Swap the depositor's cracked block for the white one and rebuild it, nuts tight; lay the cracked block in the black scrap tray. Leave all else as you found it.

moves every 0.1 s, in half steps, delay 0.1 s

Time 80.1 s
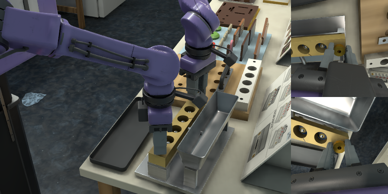C535 R507655425500600500524500403026e436564399 L533656476500600500552500586027e503549535

R500500500500358500500 L500500500500358500500e490482480
R500498500500356500500 L500498500500358500500
R500498500501358498500 L500498500500358500500
R500496500501358498500e498502493 L502496501500358500500e487480475
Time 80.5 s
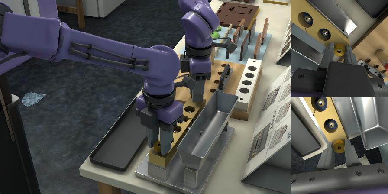C535 R507655425500600500588500453026e436566397 L533655476500600500471500596027e502546532

R500496500501358498500 L502496501500358500500
R500494500500356500500 L502496501500356500500
R500494500500358500500 L502494501500356500500
R500494500500358500500 L502494501500356500500e481476465
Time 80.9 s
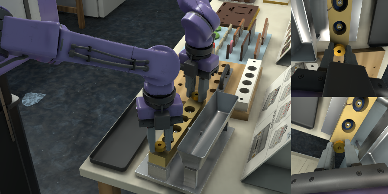C535 R507655425500600500594500534026e435567396 L533655476500600500409500543027e499543527

R500492500501358498500 L502492501500358500500
R498496499500382500500 L500494500501384498500
R498498499500426500500 L500498500501428498500
hold
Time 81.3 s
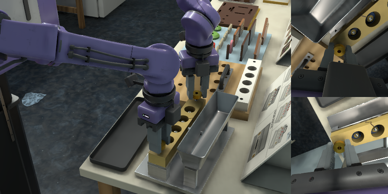C535 R507654425500600500550500587026e435568395 L533654475501600500404500474027e496540522

L499500502500492500500
hold
hold
R500486500500510500500 L499486502500502500500
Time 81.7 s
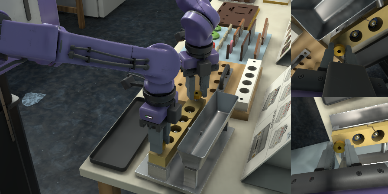C535 R507654425500600500547500588026e435568395 L533654476500600500405500470027e496539522

R497472498500524500500 L496474505502508501500
R490454490500558500500e483464492 L486468525500518500500
R480444480500590500500e474452485 L473472548500528500500
R472440468500612500500 L460488571500536500500
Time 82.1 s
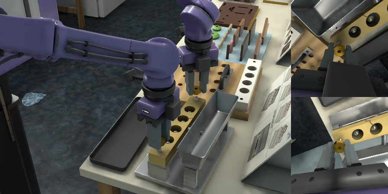C535 R506648423500600500569500573026e433563394 L532650479500600500402500478027e494536526

R466444459500620500500 L455504581500542500500
R463450453500622500500 L451520583502544501500
R461456449502622501500 L452530582502544501500
R459460448502622501500 L453538580502544501500
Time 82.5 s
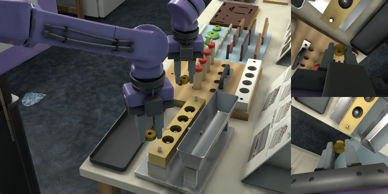C535 R500639416501600500599499510026e426555388 L524652492500600499400500503027e491534537

R458464447502622501500e454460474 L456544580502546501500
R458468447499624502500 L457552575500546500500
R458474447499618502500 L463558567500542500500
R462486455499590502500 L472554549500530500500
